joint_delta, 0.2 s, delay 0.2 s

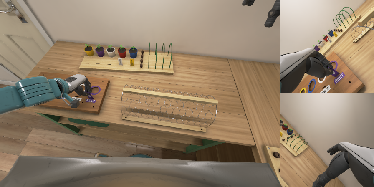R joints 81 47 -29 107 61 -113 35, 502 -308 388, 0 0 -100, 100 0 0, 96, tips 15 -12 123, 21 106 124, 4 106 125. L joints 41 70 -59 136 26 -63 64, 414 250 88, 8 -2 -100, -99 15 -8, 0, tips 15 -40 125, 23 -55 126, 7 -55 125. Torso joints 322. Base. Head 2 58. Camera 132 2 543, 53 1 -85, 3 -100 0

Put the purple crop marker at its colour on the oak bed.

R499500500500500501500500 L508498476490486512509500t501495498i500502500m500502499
